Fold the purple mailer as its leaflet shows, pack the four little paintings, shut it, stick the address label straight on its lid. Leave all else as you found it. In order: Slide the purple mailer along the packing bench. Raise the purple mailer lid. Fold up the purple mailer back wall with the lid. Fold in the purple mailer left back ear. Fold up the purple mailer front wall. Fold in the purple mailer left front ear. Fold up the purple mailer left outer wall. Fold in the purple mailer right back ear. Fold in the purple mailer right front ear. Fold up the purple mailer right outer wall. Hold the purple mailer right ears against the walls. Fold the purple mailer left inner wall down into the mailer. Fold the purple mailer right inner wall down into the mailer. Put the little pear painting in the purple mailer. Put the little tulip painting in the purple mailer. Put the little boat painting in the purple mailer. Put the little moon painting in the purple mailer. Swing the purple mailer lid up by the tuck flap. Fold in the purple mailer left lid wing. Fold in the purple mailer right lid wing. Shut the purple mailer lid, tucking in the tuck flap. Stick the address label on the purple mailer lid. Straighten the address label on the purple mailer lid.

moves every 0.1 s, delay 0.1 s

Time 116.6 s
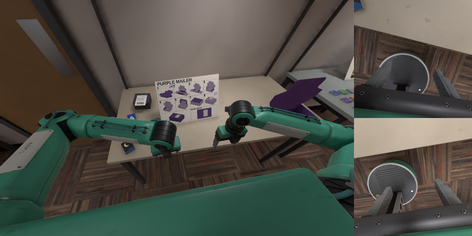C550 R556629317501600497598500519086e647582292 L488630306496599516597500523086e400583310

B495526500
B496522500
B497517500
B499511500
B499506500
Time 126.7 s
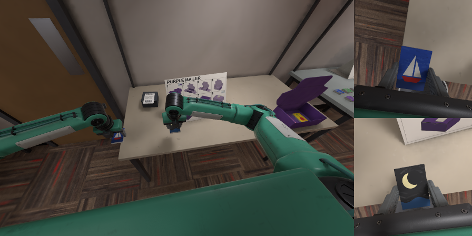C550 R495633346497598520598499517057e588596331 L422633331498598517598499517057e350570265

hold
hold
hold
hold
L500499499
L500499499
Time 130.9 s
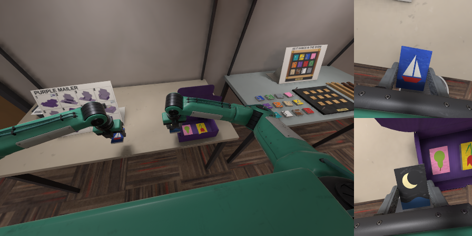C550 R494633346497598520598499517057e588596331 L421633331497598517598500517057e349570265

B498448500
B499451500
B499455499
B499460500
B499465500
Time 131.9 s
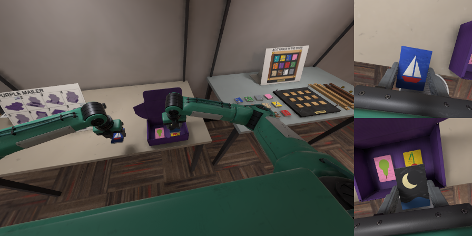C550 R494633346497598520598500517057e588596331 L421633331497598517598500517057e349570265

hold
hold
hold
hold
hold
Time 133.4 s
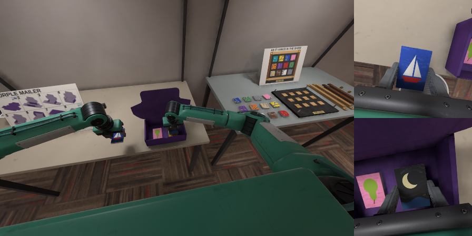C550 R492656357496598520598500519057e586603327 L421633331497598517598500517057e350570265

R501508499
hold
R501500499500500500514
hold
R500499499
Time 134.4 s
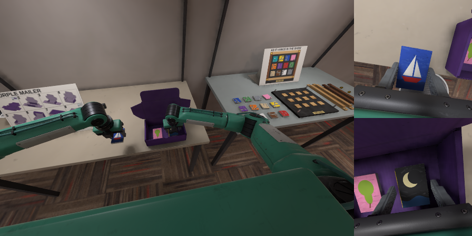C550 R492658357496598520598500519071e586604327 L421633331497598517598500517057e350570265

R502471499 L504499501
R507465497e506485507 L519501509
R515459494499501501500e513481506 L536503519
R524464497496504503500 L545503524
R529472500492507506500 L547503524
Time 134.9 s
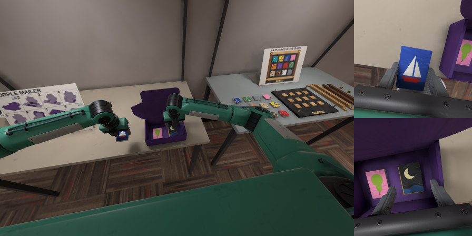C550 R495641356496598520598501518071e590597330 L429634335497599517598500517057e355572274

R532479502490509507500 L546504522
R533480503489510508500 L545503521501499500500e538507538
R533481503488511508500 L546503520e539504536
R533481503488511508500 L547504517
R533482503488511508500 L542514514
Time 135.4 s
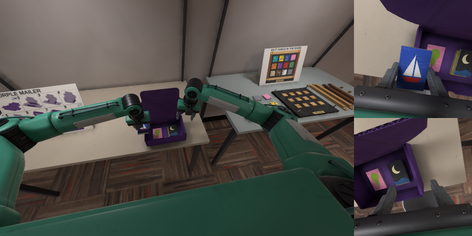C550 R511629358485599504599515500071e606593324 L453637348496598517598500518057e374576295

R531483503489510508500 L533526510
R519488501493506505500 L518538505
L505544501
R498499499 L498536498e505516497
L498523498
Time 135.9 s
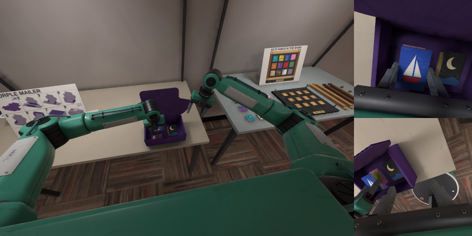C550 R523622359474596491596525484071e616591318 L467652353496598517598500518057e387586302

L499512499
L500508499
hold
L499500499500500500514
L499499499
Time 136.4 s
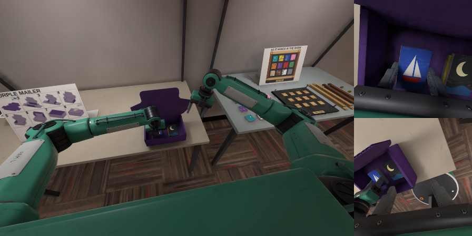C550 R523622360474596491596524484071e616591319 L467660353497598517598500518057e388589301

hold
hold
L500497499
L500486499
L500474499
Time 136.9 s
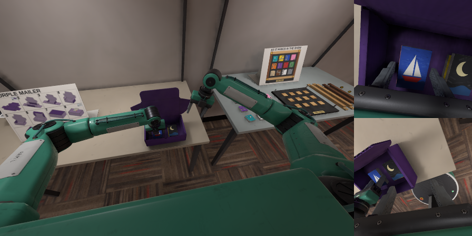C550 R523622360474596491596524484071e616591319 L467659353497598517598500518071e388589301

L499468499
L499470498
L499481499
hold
hold
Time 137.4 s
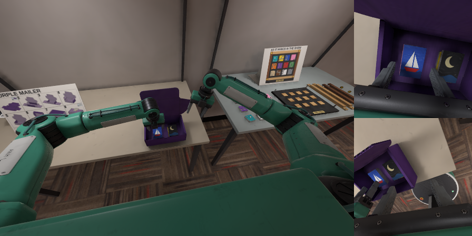C550 R523622360474596491596524484071e616591319 L467646353497598517598500518071e386583302

L500499499
hold
hold
R499499499
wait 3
R499496500495505503479 L498483493501500500469e496490501
R498493502490510507500 L496469486504500501500e490483499
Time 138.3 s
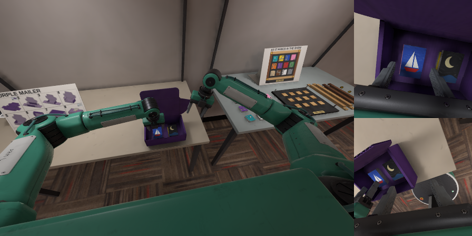C550 R523622360474596491596524483067e616591319 L467646352497598517598500518070e386583302

R498491502488511509500 L489474483510500502500
R498491502488511509500 L482489483515500503500
R497491502488511509500 L478496483517500503500
R497491502487511509500 L478496483518500503500
R498491502488511508500 L478496483518500503500
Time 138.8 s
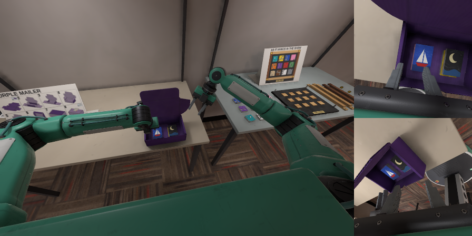C550 R522618361456587477585532458050e616593317 L460637344492591540598500518040e377579297

R498490503488511508500 L479499485516501503500
R499488504488511509500 L487514494510501502500e490507488
R501485507488511509500 L495531504
R503482510488512509500 L498539511
R503480511488512509500 L498538510500500500460
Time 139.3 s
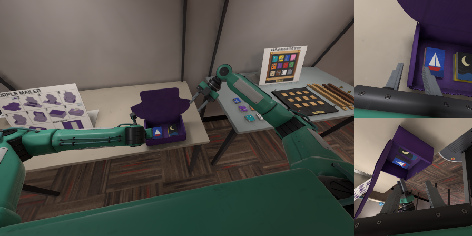C550 R522611365437572470568531434050e618596315 L453645342490582556598500517040e369582289

R503479510488511509500 L498523505
R503478510488511508500
R503478510488511508500 L500499499
R504478511488511509500
R504478511488511509500
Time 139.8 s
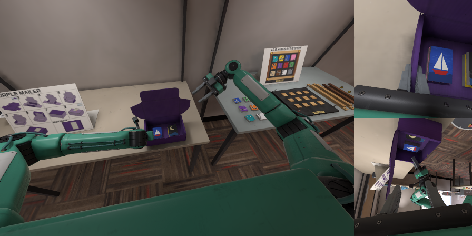C550 R524600371421553470548523415050e618596314 L452653344490582557598500518009e371588288

R502480511488511509500
R492487511488511509500
R481494512488511509500
R471500513488511508500e485512504
R468503512489511508500e484512504
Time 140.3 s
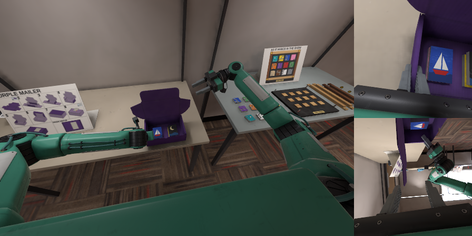C550 R519594378408533478526507404050e617599313 L452653344490582557598500518009e371588288

R479503507493507505500
R493501502
hold
hold
R488502498499500500500
R476505497497500500500
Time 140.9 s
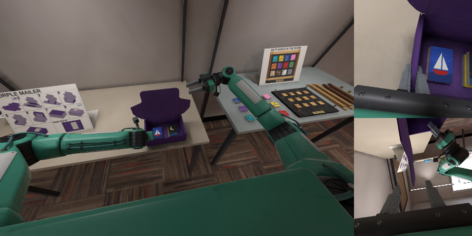C550 R512595381405526483518500402050e613603314 L452653344490582557598500518009e371588287

R470507497497500499500
R472507497497500499460
R477505496498500500460
R483504495500500500460
R491502497500500500478
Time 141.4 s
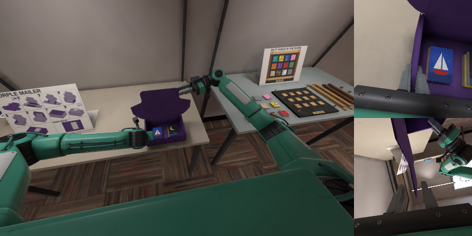C550 R499599380405526481518495402022e605606317 L452653344490582557598500517009e371588287

R497500497501500500500
R499500494508500501500
R500500490515500502500
R501501488518500503500
R501502488518500503500 L501499499
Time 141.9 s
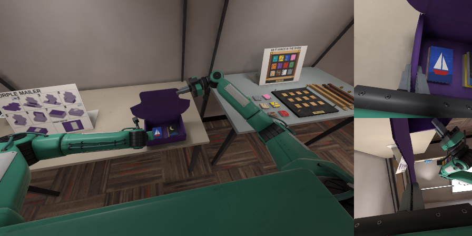C550 R497599378405526484518506402002e606607315 L452653344489582556598501518009e371588288

R501502489519500503500
R500503489519500503500
R500503489519500503500
R500504489519500503500
R500504489520500503500
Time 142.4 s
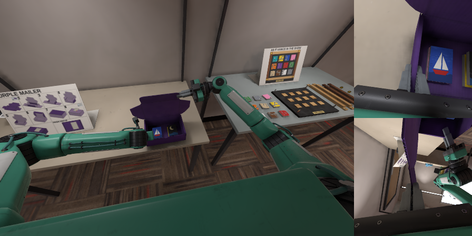C550 R498600373403523492517539409002e610612309 L452653344489582556598501519009e371588288

R500504489520500503500
R500505490519500503500
R500505490519500503500e504510487
R500506490520501503500 Le500497502
R500506490520501503500
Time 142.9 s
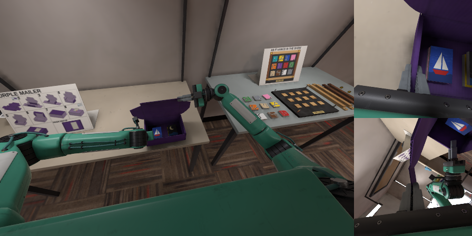C550 R499602367402518499513568428002e613618301 L452653344489582556598501519009e371588288

R500506491519500503500
R499506492519500503500
R499506491519500503500
R499507491519500503500
R499507492519500503500
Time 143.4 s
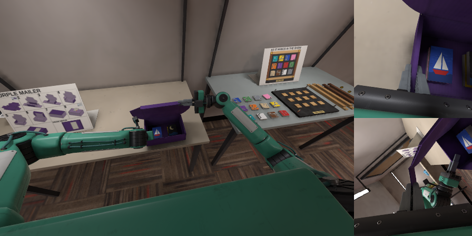C550 R500604363401511505508589455002e613625292 L452653344489582556598501518009e371587288

R499507493519500503500
R499507493519500503500
R499507493519500503500
R499507493519500503500
R499508494519500503500
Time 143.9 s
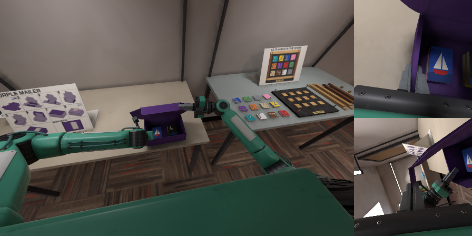C550 R501608360400503507502599488002e609632284 L452653344489582556598501518009e371587288

R499508494519500503500
R499507494519500503500
R498507495519500503500
R498507496519500503500
R499507496518500504500
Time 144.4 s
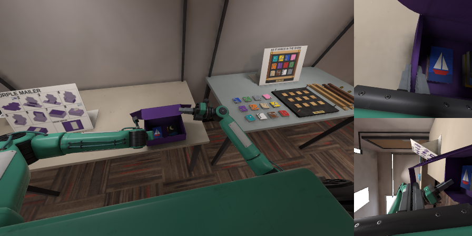C550 R501612358400494507496598522002e602639277 L452653344489582556598501518009e371587288

R499507496518500504500
R498507497519500503500
R498507497519500503500
R499507497519500503500
R499507498519500504500
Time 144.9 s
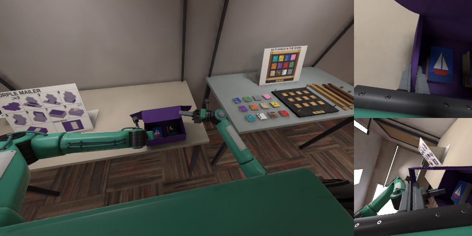C550 R501616357401486503490584553002e594644273 L452653344489582556598501518009e371587288

R498506499519500504500
R498506498519500503500
R498505498519501503500
R498505499519500504500
R498505500519500504500e488500505
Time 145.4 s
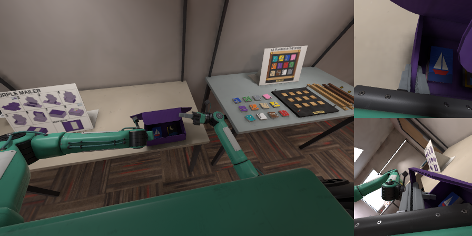C550 R502619356402480498485561578002e587647272 L452653344489582556598501518009e371587288

R499505500519500504500
R499504499519500504500
R498503500518500503500
R498502499512500502500
hold
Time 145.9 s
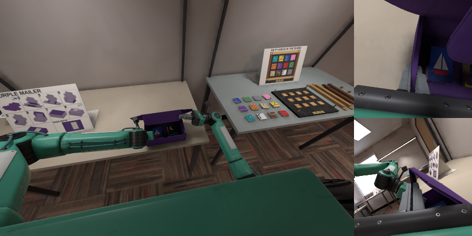C550 R501622357404475490482532593002e582647274 L452653344489582556598501518009e371587288

hold
R499499499
R499499499502500501500
R499501499508500502500
R499502500514500503523
R499501500511500502500
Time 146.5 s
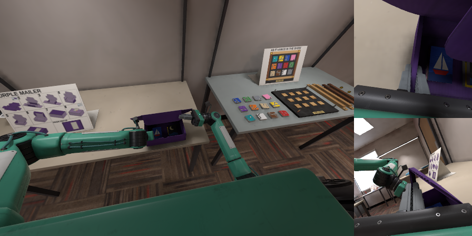C550 R501623357404475488482524595002e580647275 L452653344489582556598501518009e371587288

R498500499505500501500
hold
R504498499500500500500
R518498500495500499500
R532498501490500498500
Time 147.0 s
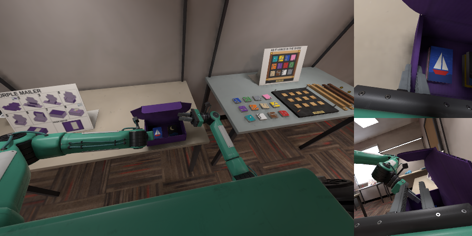C550 R501624357404474486482514597025e579647276 L452653344490582557598500518009e371587288

R539496502490500498500
R537494502492500499500
R522495501
R507498500
R500499499
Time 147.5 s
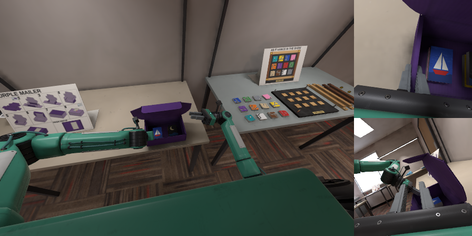C550 R518622359404475490482529594025e589645274 L452653344490582557598500518009e371587288

hold
R501498499500500499525 L500499499500500500531
R504496499503500493500
R508493499507499487500e524489511 L500496498500500500540
R510492499508499485500e528485513 L501479493
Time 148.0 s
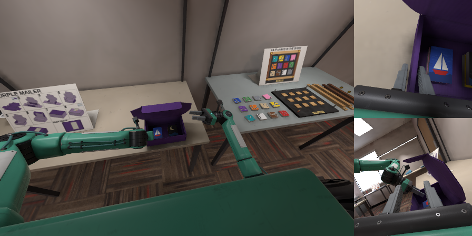C550 R519621359403479489483528595050e591645274 L452653344490582556598500517032e371587288

R511492499508500484500 L502462487
R510491498508500484500 L499459487500503501500
R510491499508499484500 L494466490500508502500
R509492499508499484500 L488474496500513503500e481475489
R509492499508499484500 L485478499500516503500e478473484
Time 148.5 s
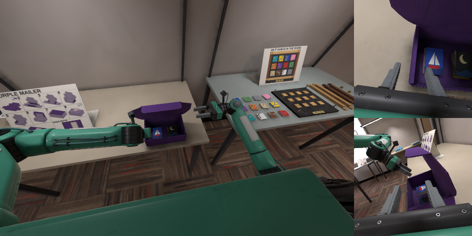C550 R524617359401510487489517598050e605636280 L451638339492582557599501512050e366580287

R510492499508499484500 L484480500500517503500
R511491499508499484500 L484481499500518503500
R510492498508500484500 L484482499500518503500
R509492499508500484500 L484482500500518503500
R507492502508499484500 L484481500500517504500
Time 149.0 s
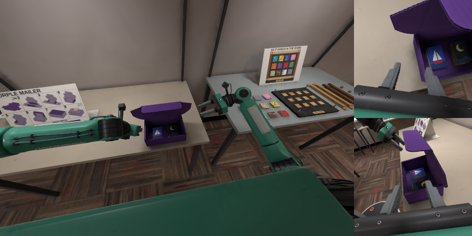C550 R529613359409540490491505599050e616626286 L443627339506582557598507480050e354567276

R503492506508499484500 L484481500499517504500
R497493510508499484500 L484482500499518503500e488479478
R492494513508499484500 L484482500500518503500
R491494516508500484500 L484481499500518503500
R491494516508500484500 L485482500500518503500
